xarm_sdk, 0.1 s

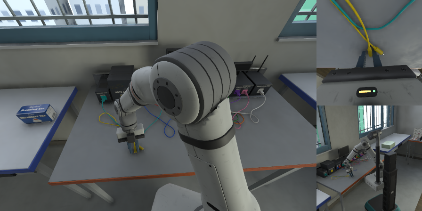R 243 366 15, -30 -18 -94, 51 -86 0, 20. Base. Head 17 46. Camera 1 174 603, 66 21 -72, 30 -95 0
arm.set_servo_cartesian([242.8, 365.8, 14.8, 179.8, 20.2, 30.5])
arm.set_gripper_position(152)
base.move(0.0, 0.0, 0.0)
head.move(17.4, 45.8)

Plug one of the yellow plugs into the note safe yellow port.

arm.set_servo_cartesian([251.8, 370.8, 14.6, 179.8, 20.1, 30.4])
base.move(0.1, 0.0, 0.0)
